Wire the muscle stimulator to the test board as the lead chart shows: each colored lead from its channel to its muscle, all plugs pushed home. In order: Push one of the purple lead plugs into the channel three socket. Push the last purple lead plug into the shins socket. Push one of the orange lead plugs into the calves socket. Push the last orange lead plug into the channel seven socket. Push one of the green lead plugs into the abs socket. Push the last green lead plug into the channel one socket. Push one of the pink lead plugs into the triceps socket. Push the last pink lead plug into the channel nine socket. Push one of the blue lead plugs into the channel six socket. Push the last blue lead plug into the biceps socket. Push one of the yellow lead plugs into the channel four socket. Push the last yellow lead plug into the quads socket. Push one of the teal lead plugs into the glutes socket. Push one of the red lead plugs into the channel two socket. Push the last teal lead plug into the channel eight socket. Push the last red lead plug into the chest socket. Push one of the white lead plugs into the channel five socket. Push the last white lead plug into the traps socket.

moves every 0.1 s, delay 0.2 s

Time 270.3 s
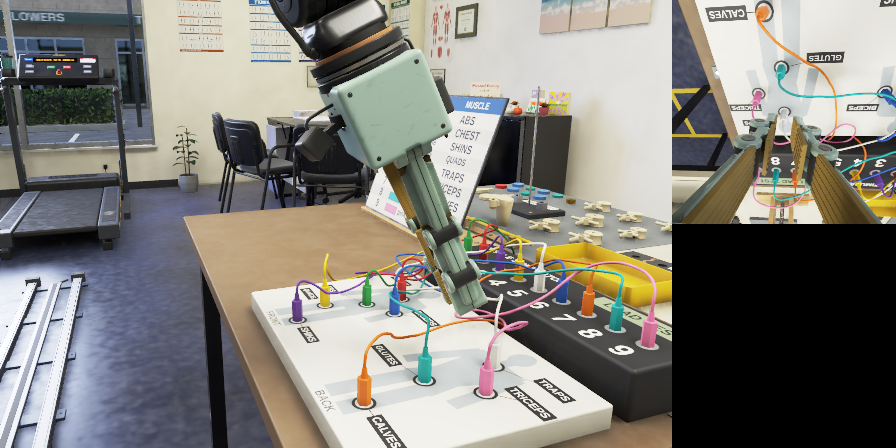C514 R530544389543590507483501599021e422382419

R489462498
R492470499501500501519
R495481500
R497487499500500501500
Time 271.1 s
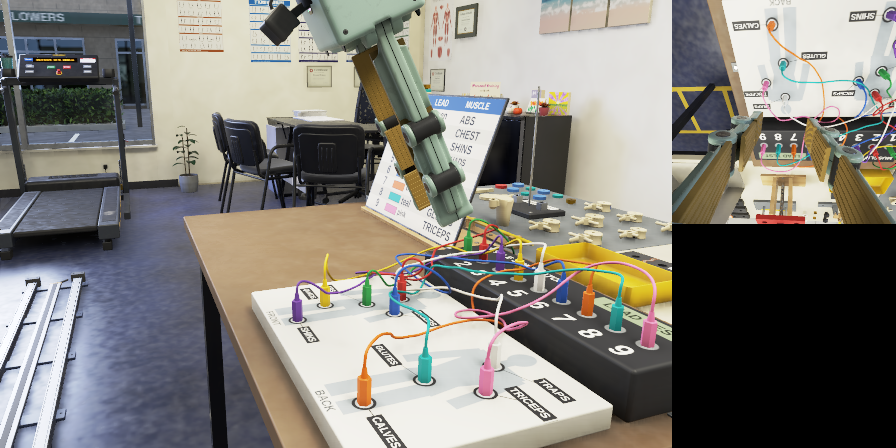C514 R524524388542591507483500598060e411369422

hold
hold
hold
hold
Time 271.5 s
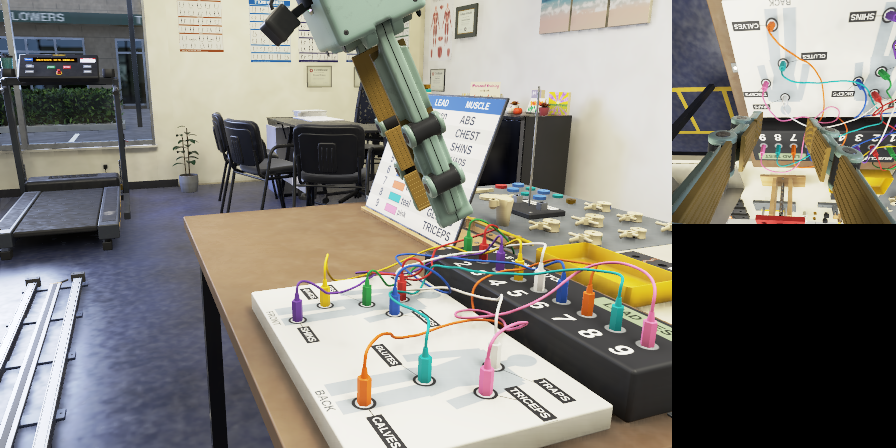C514 R524524388541591507483500598060e411369422

hold
hold
hold
hold
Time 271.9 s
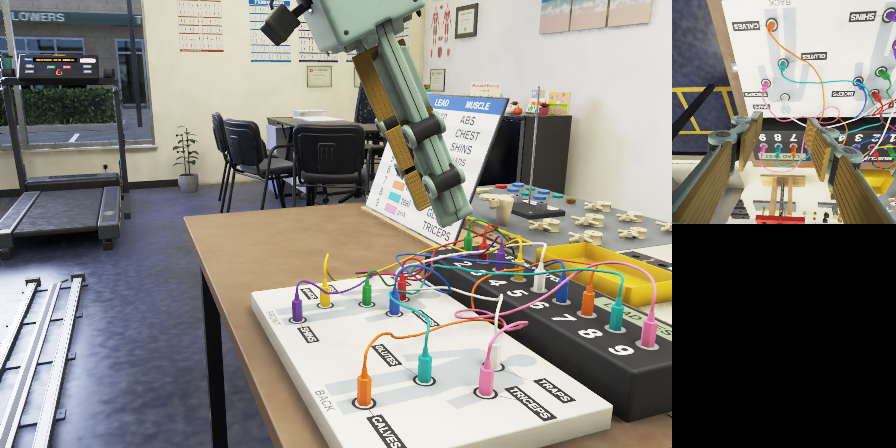C514 R524524388541591507483500598060e411369422

done
